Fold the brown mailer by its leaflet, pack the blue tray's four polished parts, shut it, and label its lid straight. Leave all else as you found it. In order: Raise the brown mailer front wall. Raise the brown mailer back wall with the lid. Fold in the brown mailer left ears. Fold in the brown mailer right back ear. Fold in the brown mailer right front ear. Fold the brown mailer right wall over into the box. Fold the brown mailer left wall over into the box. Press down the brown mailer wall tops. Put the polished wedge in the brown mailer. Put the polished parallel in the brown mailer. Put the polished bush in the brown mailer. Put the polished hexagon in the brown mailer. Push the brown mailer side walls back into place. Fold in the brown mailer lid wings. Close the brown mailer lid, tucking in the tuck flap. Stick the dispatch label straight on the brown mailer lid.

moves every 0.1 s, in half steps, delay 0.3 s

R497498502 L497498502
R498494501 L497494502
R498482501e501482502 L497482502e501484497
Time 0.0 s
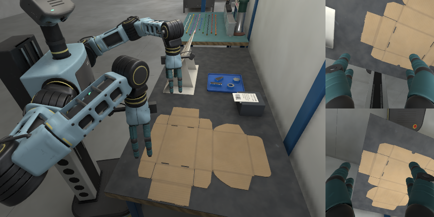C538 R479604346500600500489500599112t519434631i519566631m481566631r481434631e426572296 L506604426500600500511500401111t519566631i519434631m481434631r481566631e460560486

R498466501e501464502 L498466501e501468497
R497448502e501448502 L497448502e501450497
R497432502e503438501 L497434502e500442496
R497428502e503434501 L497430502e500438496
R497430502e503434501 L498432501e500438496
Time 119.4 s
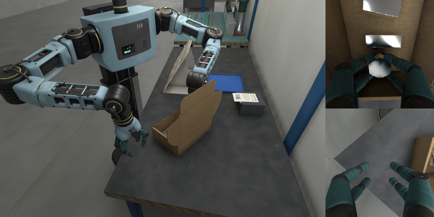C538 R467630358506600506573491567040t519472631i519528631m481528631r481472631e388563365 L529652412500600501433499574018t520516629i519482630m481483629r481518630e556577480

Lt499510501i500491501m500490501r500508501
Lt499507501i500493501m500492501r500507501
L501500502t499502501i500497501m500496501r500503501
L501498502t500499500i500500501m500500501r500499500
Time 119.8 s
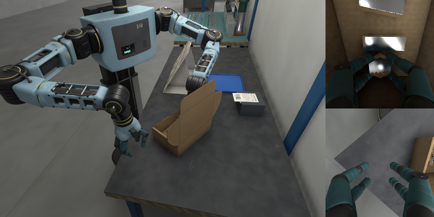C538 R466630358506600506573491567040t519472631i519528631m481528631r481472631e388563365 L529655412500600501433500574029t519523631i519478630m481478630r481523631e556579480

L499480503t500497500i500501500m500502500r500498500
L499456503e508474498
L499412503
L502380503500504500500t500501500i500499500m500499500r500501500
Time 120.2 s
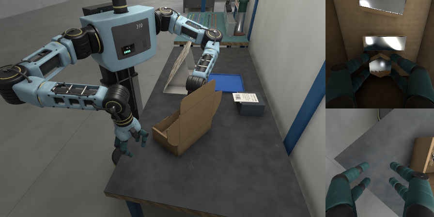C538 R466630358506600506573491567040t519472631i519528631m481528631r481472631e388563365 L529655412500600500433500574040t518529632i519472631m481472631r481528632e556579480

L504376507498526501500
L507396512498552501500
L512432516496580500500
R503498505 L515462519496596500500
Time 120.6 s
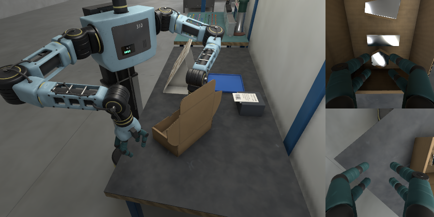C538 R466630358506600506573491567040t519472631i519528631m481528631r481472631e388563365 L529644412500600500433500574037t519527631i519473631m481473631r481527631e558573481

R515498515 L516482521496606500500e513484527
R531498531 L516492521496610500500e512488530
R561498555 L517496522494610501500e511488528
R588498579 L517496522494610501500
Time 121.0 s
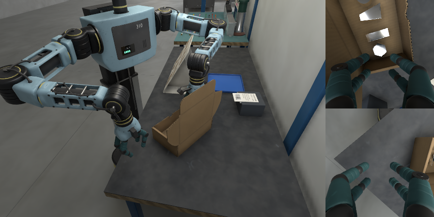C538 R466630358506600506573491567040t519472631i519528631m481528631r481472631e388563365 L530631414500600498462502592039t519528631i519472631m481472631r481528631e561567485

R609498597 L517496522494610501500
R615496603501502497500 L516496521493608499500
R598498589 L513496518494592501500
R570498568 L509496516496572500500
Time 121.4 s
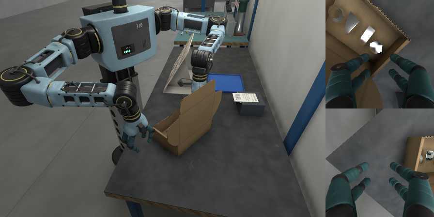C538 R474630364506600506573492567040t519472631i519528631m481528631r481472631e395565363 L533630416497600495520505598039t519528631i519472631m481472631r481528631e563566490

R541498541 L504498511497546499500
R519498521 L501498506
hold
hold
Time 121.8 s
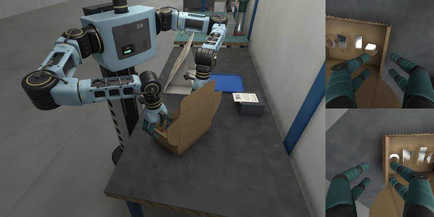C538 R490630378506600506574491567040t519472631i519528631m481528631r481472631e411568361 L535630419494600494566508575039t519528631i519472631m481472631r481528631e564565494

hold
hold
R497518504500498500500t500502500i500497500m500497500r500503500 L497518504t500497499i500504499m500504499r500496499
R497538506t500505499i500491498m500492498r500509498e505508502 L497538506500498500500t500493498i500510498m500509498r500490498
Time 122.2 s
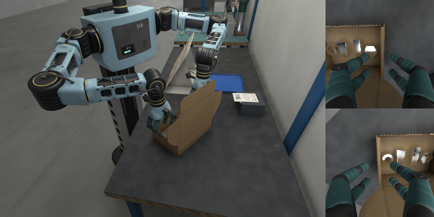C538 R493630381507600506574491567040t519472631i519528631m481528631r481472631e414568361 L535630420494600494574508567039t519528631i519472631m481472631r481528631e564565495

R498564508t500501500i500497500m500498500r500503500 L495564512t500497499i500504499m500503499r500496499e496520497
R498578508500498500500t500505500i500493499m500493499r500507499 L495578512t500495499i500507498m500507498r500493498
R498578508t500500501i500500501m500501501r500500501 L495578512500498500500t500501501i500500501m500500501r500500501
R497566506t500504499i500495499m500495499r500505499 L497566506t500498500i500505499m500505499r500495499
R497542504t500499500i500501501m500502501r500499501 L498542505t500500501i500499501m500500501r500501501
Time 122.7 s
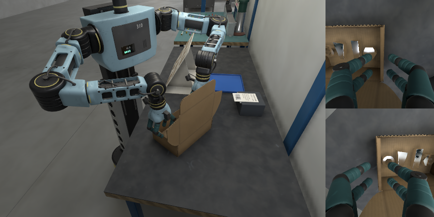C538 R493634381507600506573491567032t519475630i519523630m481523630r481477630e415569362 L535634420494600495573508568028t519523630i519478630m481478630r481522630e564567495

Rt500503499i500495499m500496499r500504499 Lt500496499i500505499m500505499r500495499
Rt500499501i500501501m500502501r500499501 Lt500500501i500497501m500498501r500503501
Rt500503500i500496499m500496499r500504499 Lt500496501i500503501m500502501r500497501
Rt500503501i500497501m500497501r500503501 L498500501t500497501m500502501
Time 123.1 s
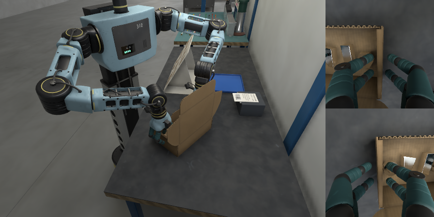C538 R493645382507600507573491568027t519477630i519520630m481521630r481480630e416573363 L535645421494600495573508568025t519522630i519481630m481480630r481519630e563571494

Rt500504500i500496500r500504500 Lt500495500
Rt500504501i500496501m500497501r500503501 Lt500494499i500505500m500504500r500495500
Rt500505500i500495500m500496500r500504500 Lt500495500i500505500m500504500r500495500
Rt500505500i500495500m500495500r500505500 Lt500495500i500505500m500504500r500495500
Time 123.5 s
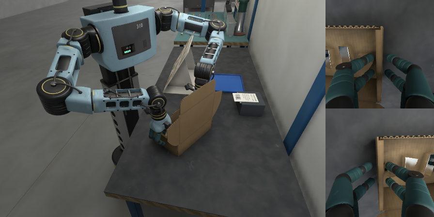C538 R492646382507600506573491568023t519479631i519518631m481519630r481482630e416574363 L535646422494600495573508568020t519519631i519482631m481482631r481518631e563571494

Rt500506500i500495500m500495500r500505500 Lt500496500i500505500m500504500r500495500
Rt500505500i500495500m500495500r500505500 Lt500499500i500505500m500504500r500498500
Rt500505500i500499500m500495500r500505500 Lt500501500i500501500m500504500r500501500
Rt500501500m500495500r500500499 Lm500504500r500501500
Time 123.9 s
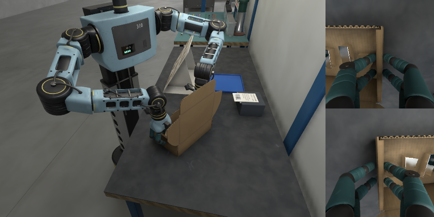C538 R492646382507600506573491568012t519484631i519513631m481515631r481486631e416574363 L535646421494600495573508568010t519513631i519487631m481486631r481513631e563571494

Rt500504498i500494497m500496498r500505498 Lt500496499i500505498m500503499r500494498
Rt500506497i500488495m500491496r500510496 L499500503t500492497i500510496m500507497r500488496
Rt500509496i500484493m500487493r500514494 Lt500489496i500514494m500511495r500484493
Lm500511495
Ri500486494 Lr500487494
